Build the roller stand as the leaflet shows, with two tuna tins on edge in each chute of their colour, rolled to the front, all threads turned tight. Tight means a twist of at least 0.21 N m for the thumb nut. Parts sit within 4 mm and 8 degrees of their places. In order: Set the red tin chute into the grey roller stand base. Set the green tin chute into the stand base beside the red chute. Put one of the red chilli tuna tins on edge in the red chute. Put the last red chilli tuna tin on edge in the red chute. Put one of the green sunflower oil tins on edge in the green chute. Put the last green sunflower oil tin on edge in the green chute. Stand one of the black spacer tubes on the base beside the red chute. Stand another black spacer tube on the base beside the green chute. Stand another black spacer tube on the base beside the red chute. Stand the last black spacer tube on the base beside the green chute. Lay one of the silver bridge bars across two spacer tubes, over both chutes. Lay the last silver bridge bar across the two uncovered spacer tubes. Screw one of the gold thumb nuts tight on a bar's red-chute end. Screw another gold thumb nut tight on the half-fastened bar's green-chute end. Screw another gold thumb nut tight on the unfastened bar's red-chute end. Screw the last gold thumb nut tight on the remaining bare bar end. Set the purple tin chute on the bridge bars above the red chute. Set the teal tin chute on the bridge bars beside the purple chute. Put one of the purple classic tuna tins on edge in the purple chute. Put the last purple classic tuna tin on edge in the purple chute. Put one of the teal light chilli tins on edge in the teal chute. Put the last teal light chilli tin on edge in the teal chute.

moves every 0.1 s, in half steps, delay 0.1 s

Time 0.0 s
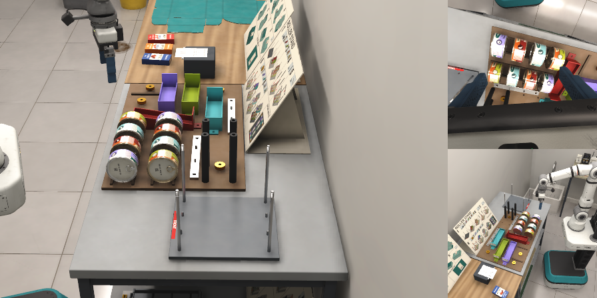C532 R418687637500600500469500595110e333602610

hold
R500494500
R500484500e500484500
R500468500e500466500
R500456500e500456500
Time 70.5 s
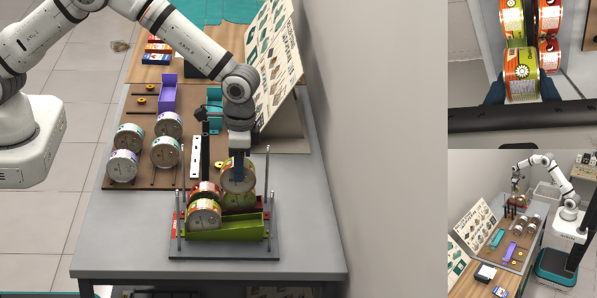C532 R503719559499600501501499600043e427615585

R506580494
R500560500
R498536500
R498518500
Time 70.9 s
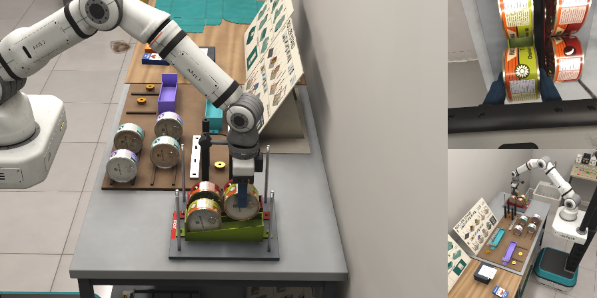C532 R504732558500600500501500600043e432621583

R498508500
hold
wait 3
R500498502
R500502502
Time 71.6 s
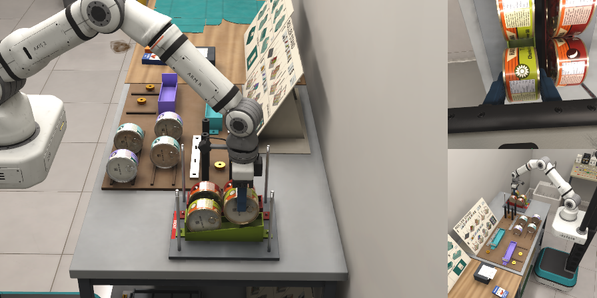C532 R504733558500600500501500600043e433622583

R500508500500502500500
R500510500
R500510500
R500508500
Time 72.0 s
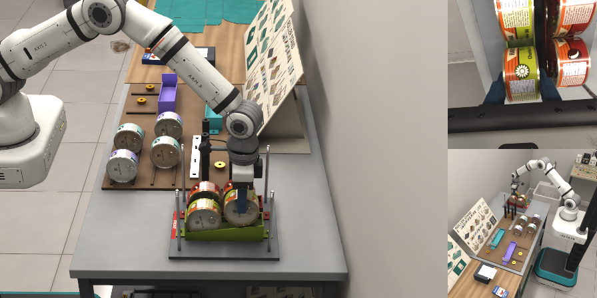C532 R504735558500600500502500600043e433623583

R500508500
R498510500
R498510500
R498508500
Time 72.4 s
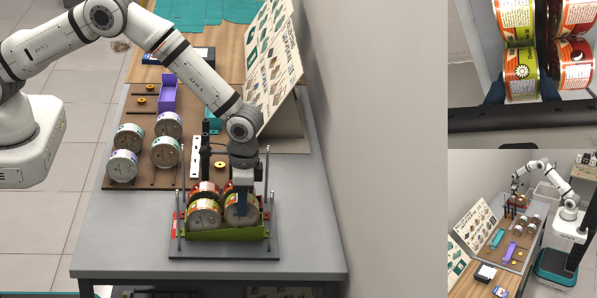C532 R504738558500600500502500600043e434625582

R500508500
R500510500
R500508500
R500498500
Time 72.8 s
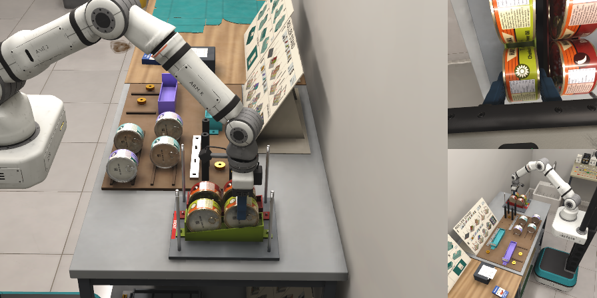C532 R504740558500600500502500600043e435626582

hold
hold
hold
hold
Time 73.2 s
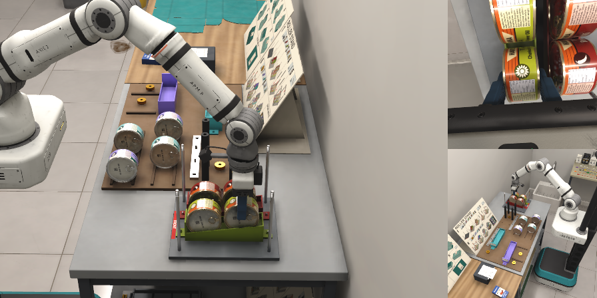C532 R504740558500600500502500600043e435626582

hold
R498500500500500500510
R498500500500500500509
hold
hold
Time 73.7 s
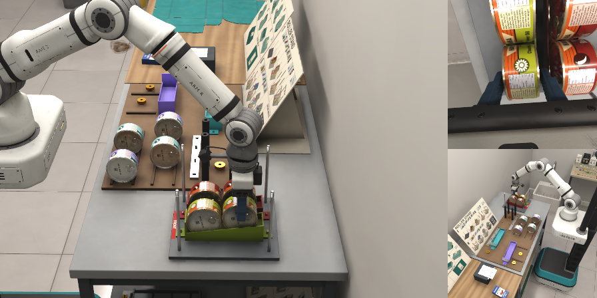C532 R504740558500600500502500600052e435625582

hold
hold
R500472500
R500444500
R500416504
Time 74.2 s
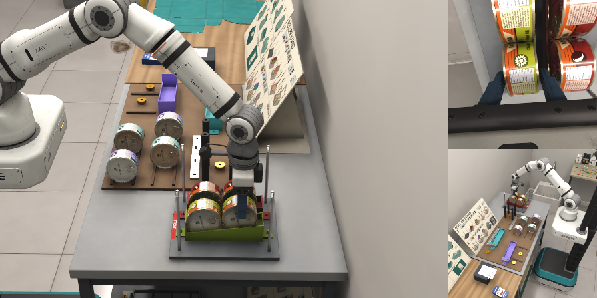C532 R504734558500600500502500600052e433622583

R499406514500502500500
R499422546500510500500
R496450579500518500500
R497476600500524500500
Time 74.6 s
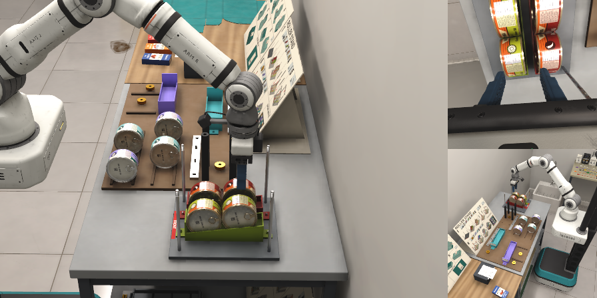C532 R504718567500600500509500600052e427613589

R496492609500526500493
R496498609500526500500
R496498609500526500500
R496496609500526500500
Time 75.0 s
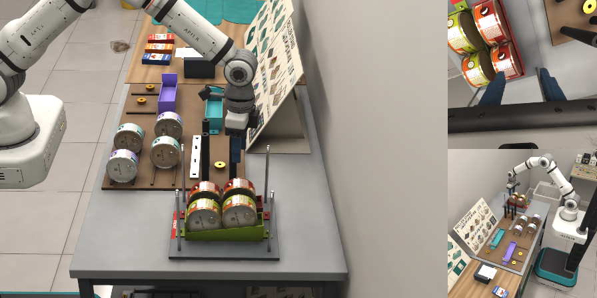C532 R503717591500600499529501596045e425608601

R496496611502524500500
R496496611502524500500
R496498609502526500500
R496498607500526500500
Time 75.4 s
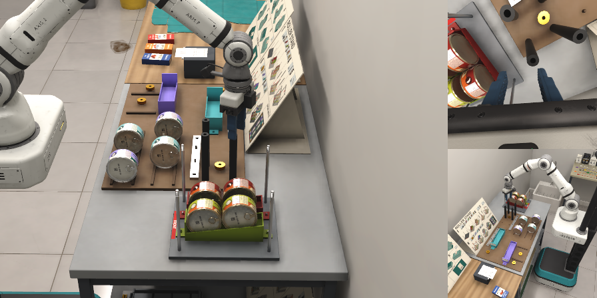C532 R501716615500600500546500589045e424606613

R495498601500524500500
R496498581502518500500
R496498554502512500500
R498498526502508500500
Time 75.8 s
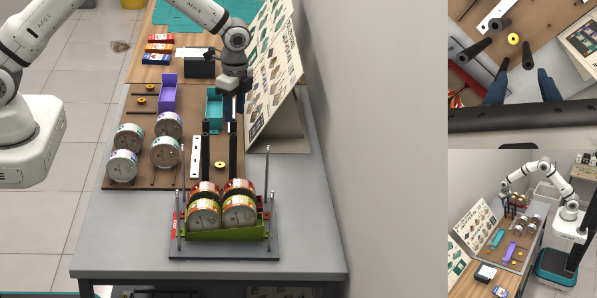C532 R500716632500600500558500581045e424607621

R501500508
R500500500500500500500
hold
hold
R500518500
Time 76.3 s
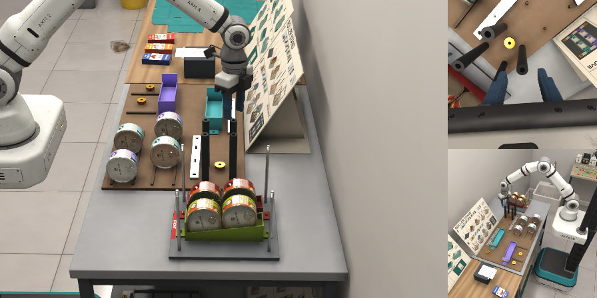C532 R500716633500600500560500580045e424607621

R500538498500498502500
R498550498
R498552500
R498546500
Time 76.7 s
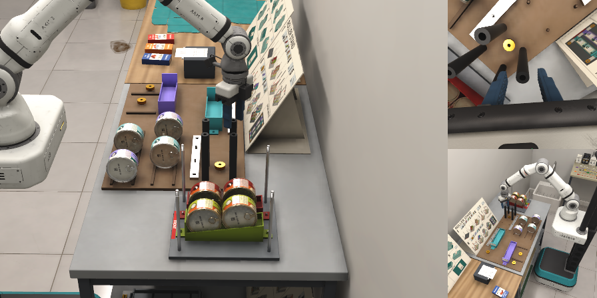C532 R500725633499600500559501581045e428611622

R500538500
R500526500
R500516500
hold
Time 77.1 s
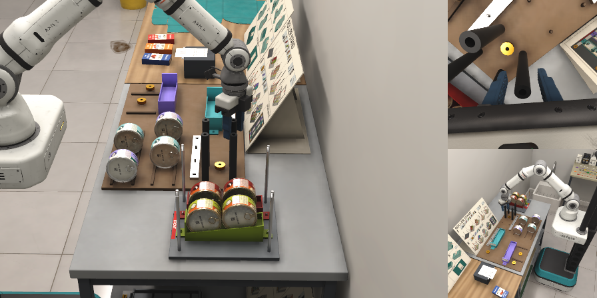C532 R500732633499600500559501581045e431614622

hold
R498498500500500500466
hold
hold
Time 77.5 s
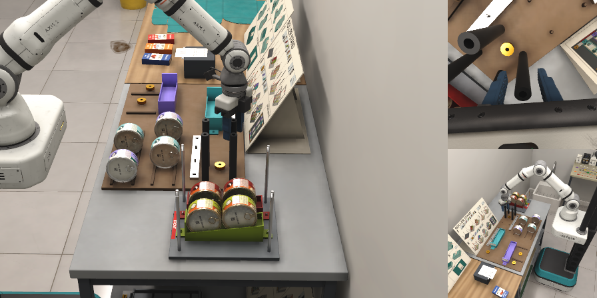C532 R500732633499600500559501581038e430614622

hold
hold
hold
hold
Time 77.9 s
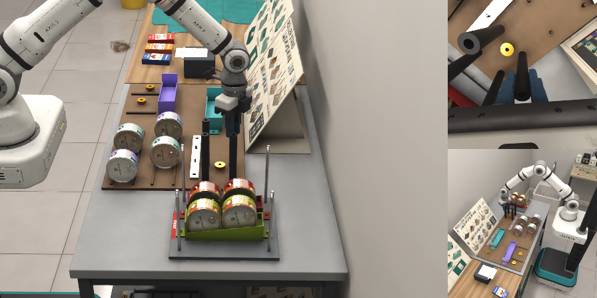C532 R500732633499600500559501581019e430614622

R500500500500500500492
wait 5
R500476500
R500448498
R500420498
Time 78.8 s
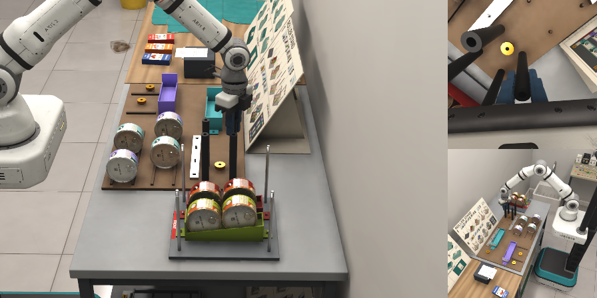C532 R500727633499600500559501581019e428611622

R502406494500502500500
R509402481500504500500
R516404469500506500500
R521408458500508500500
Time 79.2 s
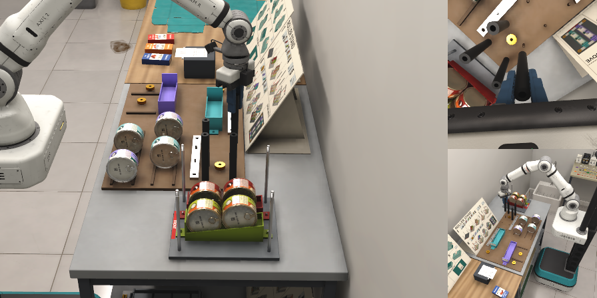C532 R502706629500600500561500579019e421604619

R523410452498508500500
R523412450498510500500
R524414448500510500500
R528422440500510500500
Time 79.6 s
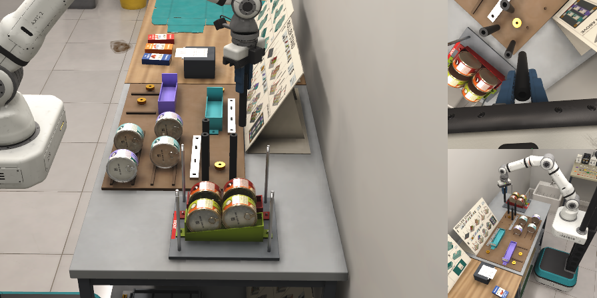C532 R507687619499600500566501575019e419602614

R533436431500512500500
R539466421500516500500
R542494413498516498500
R540514417498516498500
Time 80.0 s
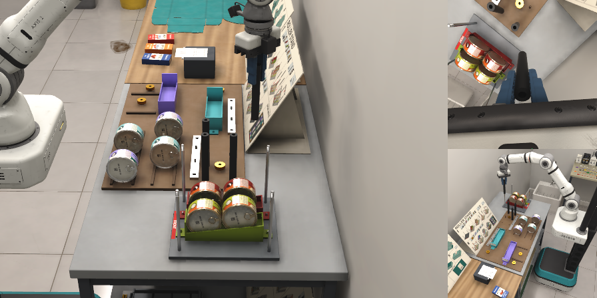C532 R515678602500600500574501567019e424606607

R533522427500514498500
R523518450500508500500
R512512471500504500500
R505508490
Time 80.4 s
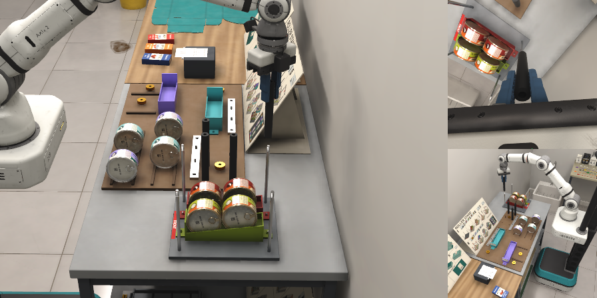C532 R521682591500600500579500562019e430613602

R500506498
hold
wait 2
R500502500
R500506500
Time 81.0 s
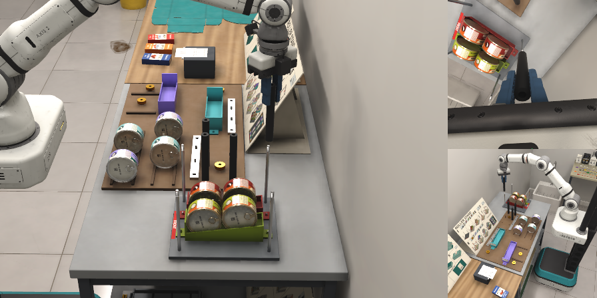C532 R521683590500600500579500562019e430613601

R498510500500502500500
R498510500
R498510500
R498512500
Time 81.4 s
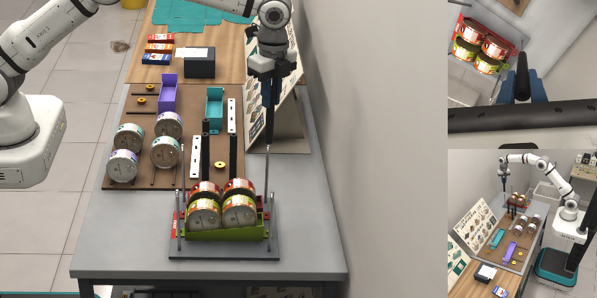C532 R521685590500600500579500561019e430613601

R498512500
R500510500
R500510500
R500510500
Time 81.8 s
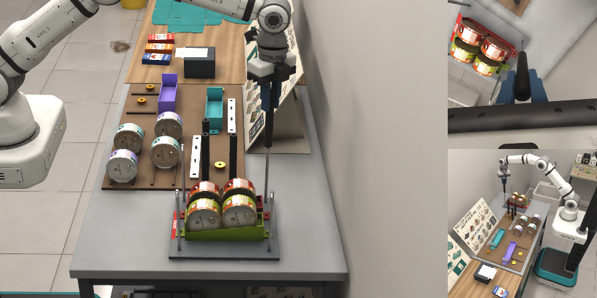C532 R521688590500600500579500561019e430613601

R498510500
R498510500
R500510500
R500510500
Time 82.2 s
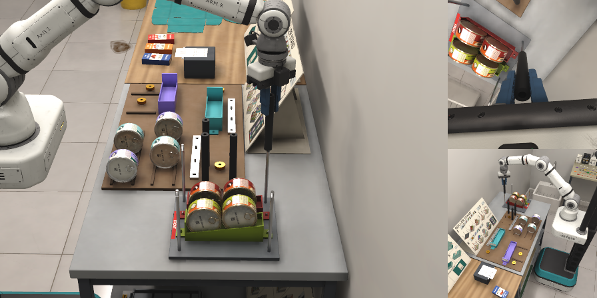C532 R521690590500600500579500561019e431614601

R500510500
R500510500
R498508500
hold
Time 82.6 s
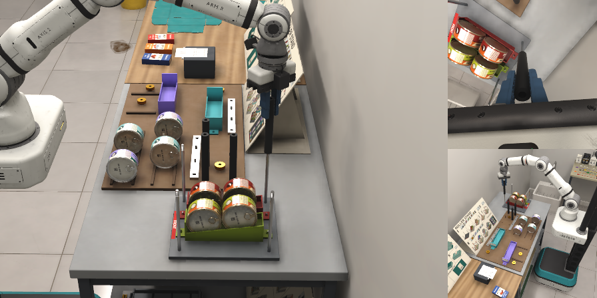C532 R521693590500600500579500561019e431614601

hold
hold
R500500500
R500512500
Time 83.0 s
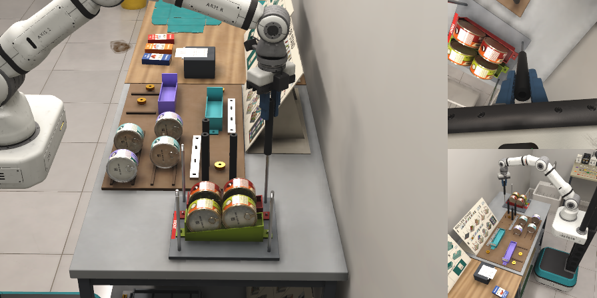C532 R521693590500600500579500561019e431614601

R500534500
R500558500
R500576500
R498584500
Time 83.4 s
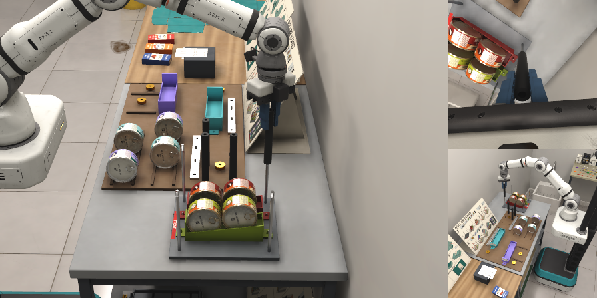C532 R521705590500600500579500561019e433617601

R498582500
R498582500
R498582500
R498570500
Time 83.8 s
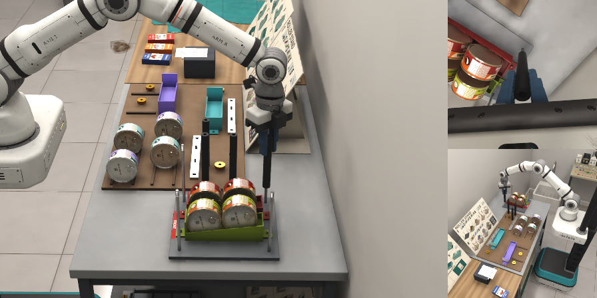C532 R521723590500600500579500561019e438624600

R496550502
R496532502
R496522502
R496512502
